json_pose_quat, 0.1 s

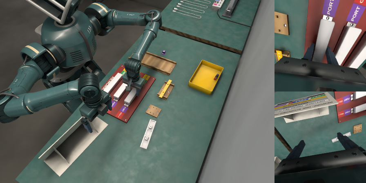R 459 -269 995, 0 0 -100, 0 100 0, 110. L 407 37 798, 0 0 -100, -100 -9 0, 39. Base. Camera 810 -506 1682, -35 50 -79, 83 56 -1
{"right": {"position": [0.459, -0.269, 0.995], "rotation": [0.000, 0.000, 1.000, 0.000], "gripper": 0.110}, "left": {"position": [0.407, 0.037, 0.798], "rotation": [0.001, -0.737, 0.676, 0.002], "gripper": 0.039}, "base": [0.000, 0.000, 0.000]}

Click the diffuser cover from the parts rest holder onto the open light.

{"right": {"position": [0.459, -0.269, 0.994]}, "left": {"gripper": 0.048}}
